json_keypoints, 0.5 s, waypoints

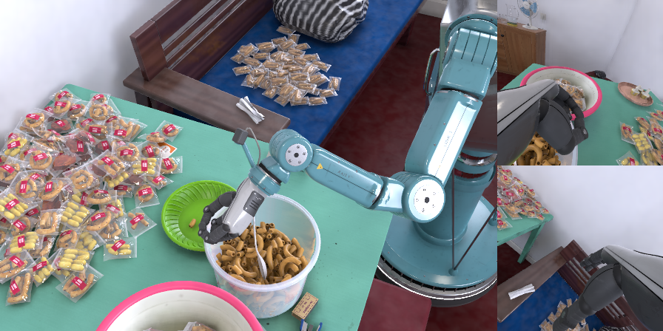R 567 25 281, 0 0 -100, 100 0 0, 96, tips 15 -12 123, 21 106 124, 4 106 125. L 479 720 191, 77 22 -60, 35 -93 11, 0, tips 15 -41 104, 20 -51 106, 7 -44 68. Camera 160 1269 1085, 25 -61 -75, -93 -38 1
{"right": {"points": [566.6, 25.0, 400.8, 508.5, 25.1, 280.8, 624.5, 25.1, 280.7], "thumb": [15.0, -12.0, 123.1], "index": [21.2, 105.6, 124.3], "middle": [4.0, 106.3, 125.3]}, "left": {"points": [386.5, 693.8, 262.9, 482.4, 710.5, 192.0, 475.4, 729.1, 189.8], "thumb": [14.8, -40.6, 104.5], "index": [19.5, -50.6, 105.9], "middle": [6.6, -43.6, 67.8]}}

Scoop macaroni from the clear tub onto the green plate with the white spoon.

{"right": {"points": [566.8, 24.8, 400.7, 508.8, 24.7, 280.7, 624.8, 24.8, 280.7]}, "left": {"points": [364.8, 687.5, 239.5, 459.9, 704.2, 167.5, 452.8, 723.1, 165.4], "thumb": [18.8, -48.5, 101.1], "index": [21.1, -43.1, 102.6], "middle": [6.6, -44.1, 64.0]}}
